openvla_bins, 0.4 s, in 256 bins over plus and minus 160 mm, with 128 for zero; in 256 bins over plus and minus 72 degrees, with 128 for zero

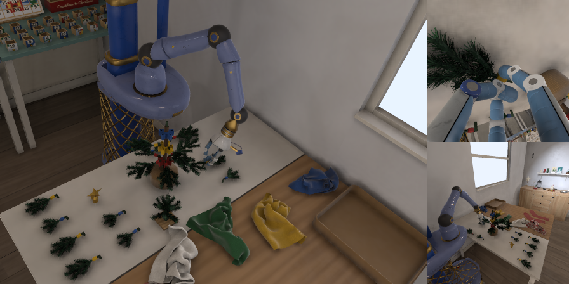R -20 84 1633, -51 78 36, -64 -6 -77, 11, tips 0 19 122, 10 4 149, -9 3 149. Base. Camera 1211, 13 -72 -68

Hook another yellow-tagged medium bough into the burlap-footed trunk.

136 94 71 127 136 131 14 128 128 128 128 128 128 128 128 128 128 128 128
